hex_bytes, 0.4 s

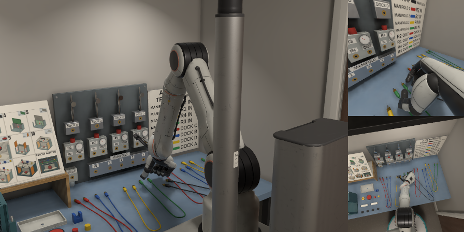R -121 647 1469, -46 84 27, 51 0 86, 12, tips 24 43 155, 25 91 157, 9 62 105, -14 57 94, -30 55 85. Base. Camera 689, 0 25 97, 100 1 0

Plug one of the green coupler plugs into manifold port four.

7EB86D87B7F17FE818E96800800800800800800800800800800800800800800800800800800
